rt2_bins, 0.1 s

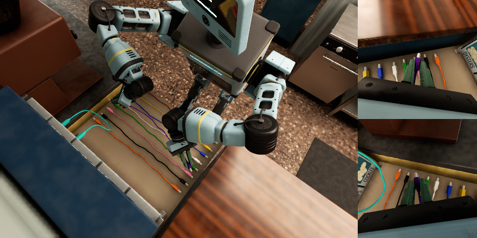R 500 -260 100, 33 -61 -72, -89 -46 -2, 14. L 520 184 88, 31 65 -70, 90 -43 0, 14. Base. Camera 734 234 899, -39 -23 -89, -61 79 7

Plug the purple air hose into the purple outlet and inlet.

0 118 135 140 129 127 139 255 116 125 138 127 128 116 255 128 128 128
